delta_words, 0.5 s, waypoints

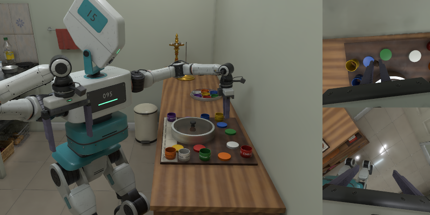R -311 466 850, 0 100 0, -70 0 -71, 128. L 350 634 1417, 7 100 0, 5 0 -100, 19. Base. Camera 1491, 0 38 92, 100 1 0

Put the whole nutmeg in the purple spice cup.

R right 0 L near 1 tipaway 0 close 4 B500500455
